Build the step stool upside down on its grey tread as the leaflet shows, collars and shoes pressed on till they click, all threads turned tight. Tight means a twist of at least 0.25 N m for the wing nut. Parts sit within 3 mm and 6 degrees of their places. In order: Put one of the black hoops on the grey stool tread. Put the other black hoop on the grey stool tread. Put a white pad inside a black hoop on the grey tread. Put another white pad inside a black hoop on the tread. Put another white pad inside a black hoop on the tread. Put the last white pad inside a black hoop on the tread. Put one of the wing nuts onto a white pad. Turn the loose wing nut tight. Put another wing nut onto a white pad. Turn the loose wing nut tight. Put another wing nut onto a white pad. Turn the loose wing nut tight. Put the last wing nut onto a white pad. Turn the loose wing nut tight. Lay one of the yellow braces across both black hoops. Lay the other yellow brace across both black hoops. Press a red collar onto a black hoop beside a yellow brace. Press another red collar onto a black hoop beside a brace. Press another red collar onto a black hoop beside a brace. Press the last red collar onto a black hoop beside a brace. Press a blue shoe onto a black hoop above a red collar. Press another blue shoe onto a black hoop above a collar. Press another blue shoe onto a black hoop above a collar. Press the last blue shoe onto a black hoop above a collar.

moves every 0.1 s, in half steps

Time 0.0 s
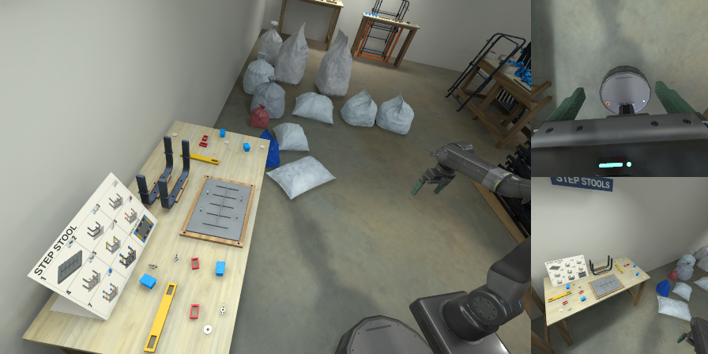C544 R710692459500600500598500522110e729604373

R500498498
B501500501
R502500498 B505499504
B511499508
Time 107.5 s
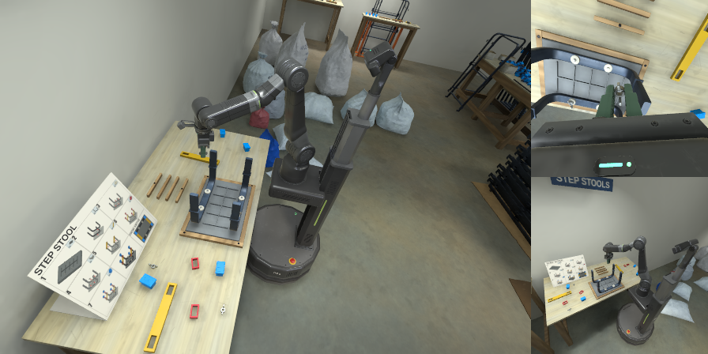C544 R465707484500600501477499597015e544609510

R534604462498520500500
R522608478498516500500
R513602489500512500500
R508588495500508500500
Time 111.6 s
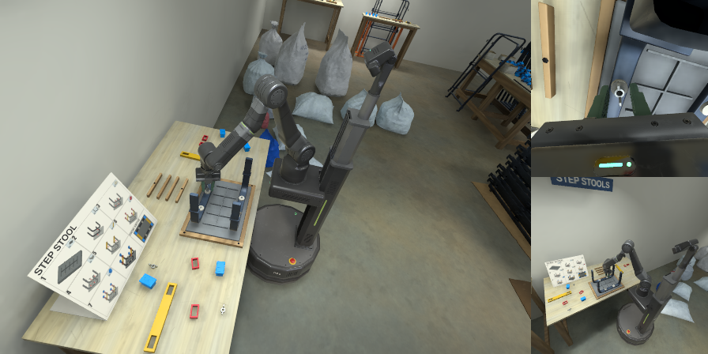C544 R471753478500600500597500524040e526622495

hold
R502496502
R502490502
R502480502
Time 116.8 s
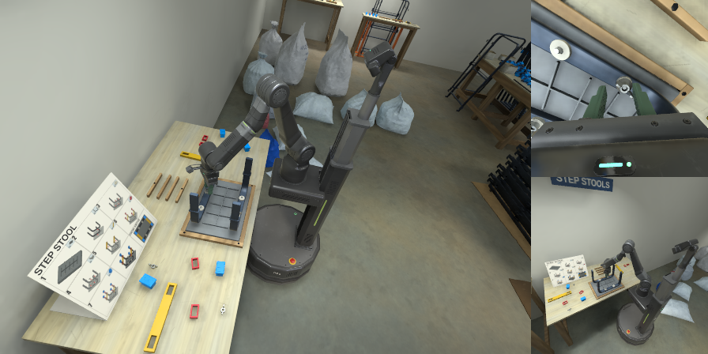C544 R472751476500600500450500587040e528621495

R494506515
R493514507
R500514502
hold
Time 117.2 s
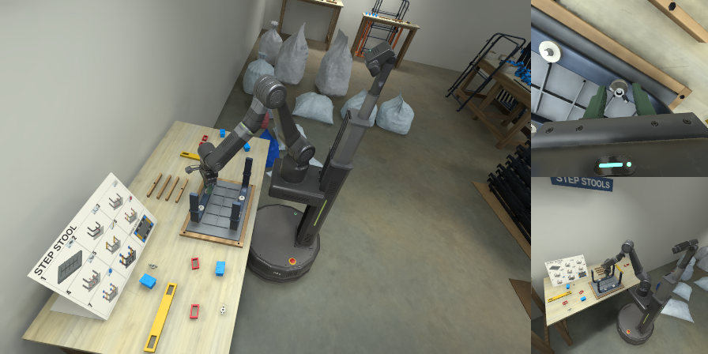C544 R471753478500600500450500587040e526622495

hold
hold
R502498502500498500460
hold
hold
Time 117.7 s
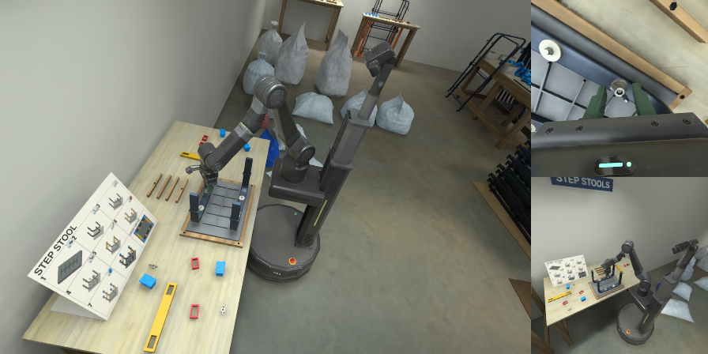C544 R471754478500600500449500586040e526622494

hold
hold
hold
R500498500500520500500
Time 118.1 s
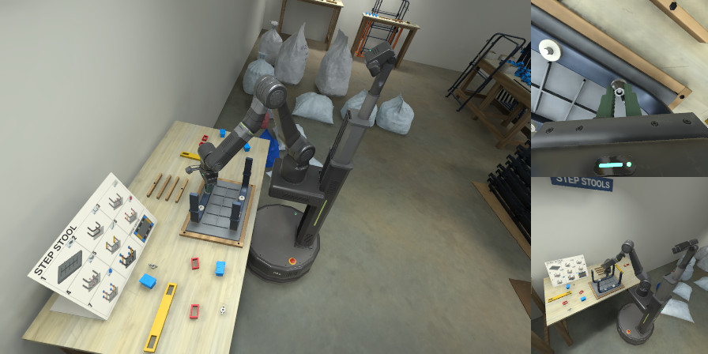C544 R471754478500600500449500586014e526622495

R500498500500556500500
R500498500500580502500
R500498500500588502500
R500498500500588502500
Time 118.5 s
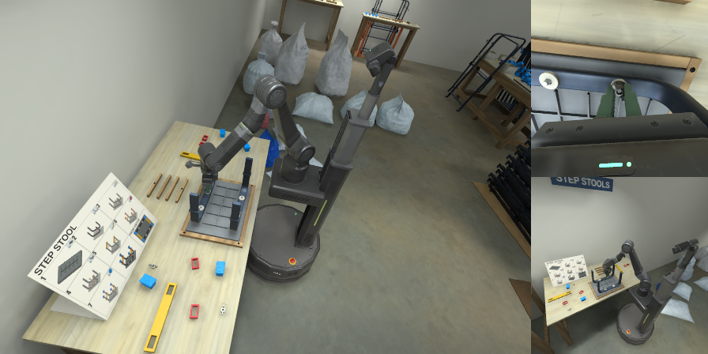C544 R471754478500600500499500600014e526622494

R500498500500588500500
R500498500500588500500
R500498502500590500500
R500498502500570502500
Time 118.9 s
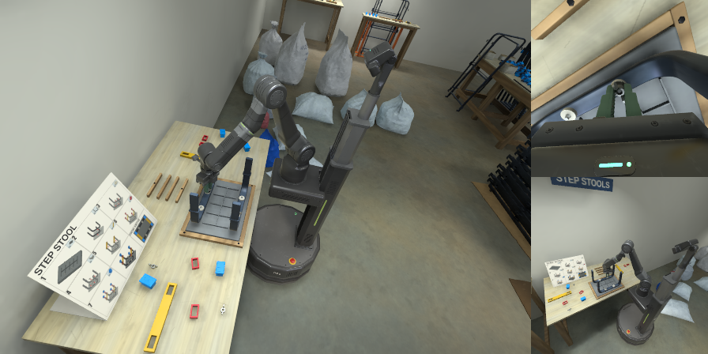C544 R471754478501600500560500580014e525622494

R500498502500536502500
hold
hold
R502498500500504500528
hold
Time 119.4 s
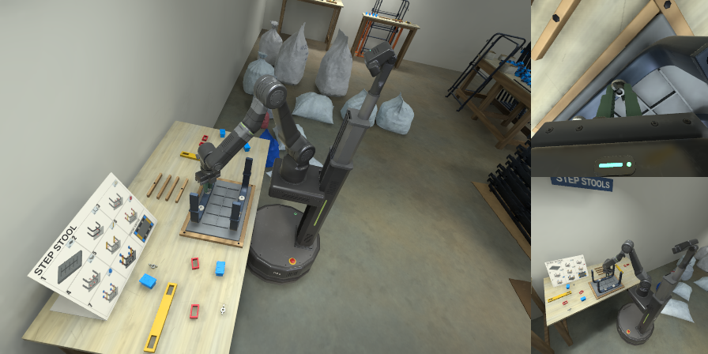C544 R471754478500600500571500571014e526622494

hold
hold
hold
hold
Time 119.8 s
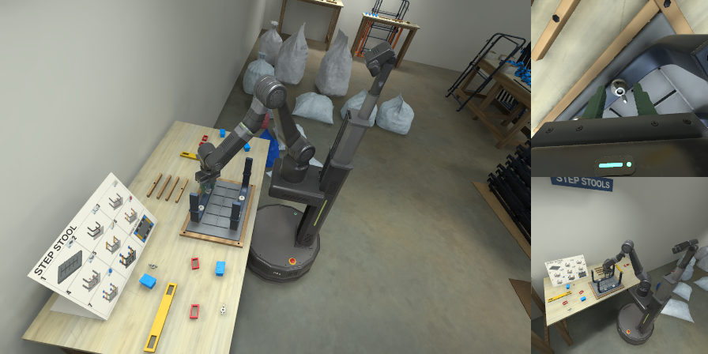C544 R471753478500600500571500570042e526622494

R502494502
R502474502
R500448502
R500418502
